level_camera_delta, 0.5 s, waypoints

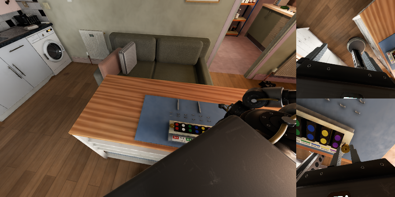R 433 630 283, 0 100 0, 91 0 42, 26. L -577 172 79, 0 100 0, 88 0 48, 110. Base. Head -29 50. Camera 741, 0 76 65, 100 0 0

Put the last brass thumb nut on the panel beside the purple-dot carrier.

R500514499500499501475 L500500500 B500500500
